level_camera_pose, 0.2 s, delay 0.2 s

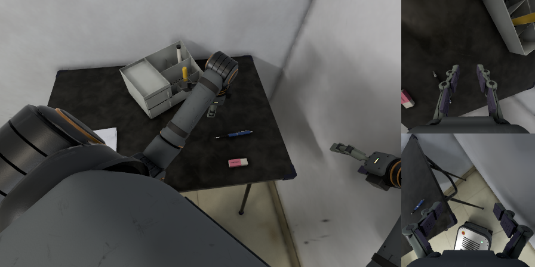R 428 560 254, -12 79 61, 81 43 -40, 106. L 36 573 456, -6 97 25, 4 -25 97, 40. Camera 1400, 0 85 52, 100 0 0
R607640313488579561581543460106 L509643364494597525504475597040

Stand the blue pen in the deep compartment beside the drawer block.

R607640314488579561581543460106 L514645352524596516490486599040
